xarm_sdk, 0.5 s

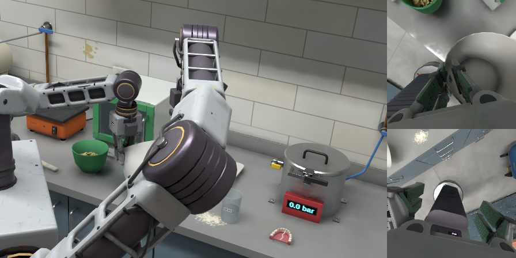R 426 64 402, 0 0 -100, 0 -100 0, 112. L 389 496 153, -2 5 -100, 98 21 -1, 10. Camera 20 -925 929, 35 84 -42, 93 -35 8
right.set_servo_cartesian([425.7, 63.9, 401.8, 179.9, 0.1, 0.0])
right.set_gripper_position(849)
left.set_servo_cartesian([388.7, 496.1, 153.4, -179.5, -3.1, 102.0])
left.set_gripper_position(79)

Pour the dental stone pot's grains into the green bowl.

right.set_servo_cartesian([425.5, 63.8, 401.8, 180.0, 0.1, 0.0])
left.set_servo_cartesian([406.4, 483.6, 130.2, -179.0, -21.9, 113.5])
left.set_gripper_position(3)
